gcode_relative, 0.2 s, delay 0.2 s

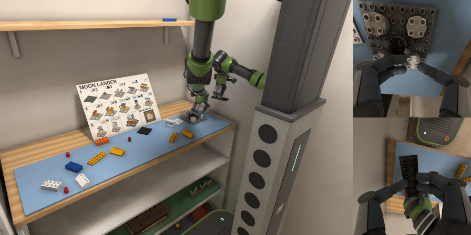R 364 -240 174, 0 0 -100, -30 95 0, 14, tips 0 -16 130, 12 15 131, -12 15 131. L 466 -198 38, 0 1 -100, 1 -100 -1, 18, tips 0 18 127, 12 -17 130, -12 -17 130. Base. Camera -391 725 626, 68 -58 -44, -64 -77 3

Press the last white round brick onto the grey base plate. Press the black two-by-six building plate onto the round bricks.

T1 G91 G1 X4.0 Y2.5 Z-1.0 A0.1 B0.0 C-0.2 S0.0
T2 G91 G1 X-0.8 Y40.5 Z6.7 A-0.1 B0.2 C5.1 S22.5
T2 M100 (thumb) 0.0 1.3 1.1
